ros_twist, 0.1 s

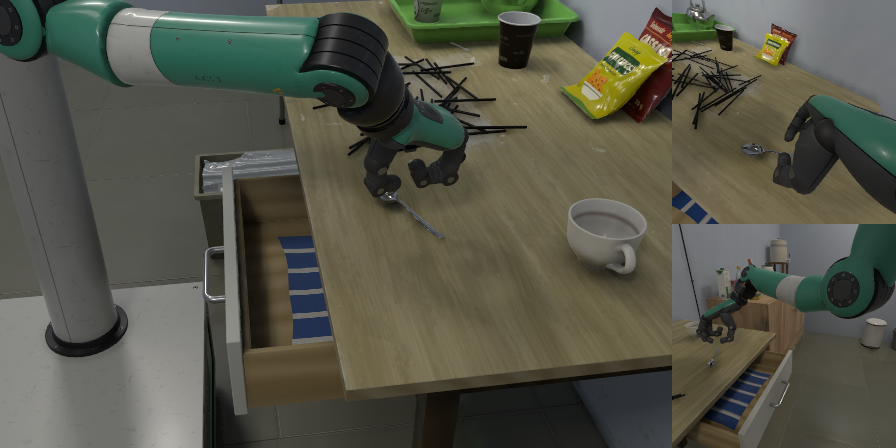R 225 539 794, -28 -7 -96, -22 97 0, 12, tips 24 36 133, 26 81 135, 9 54 93. Camera 965 336 1255, -82 12 -56, 15 99 0

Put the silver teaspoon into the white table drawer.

twist: {linear: {x: -0.001, y: 0.039, z: -0.035}, angular: {x: 0.15, y: -0.30, z: 0.29}}
gripper: {position: 0.012}
thumb: {thumb_x: 0.000, thumb_y: 0.000, thumb_z: 0.000}
index: {index_x: 0.000, index_y: 0.000, index_z: 0.000}
middle: {middle_x: 0.000, middle_y: 0.000, middle_z: 0.000}
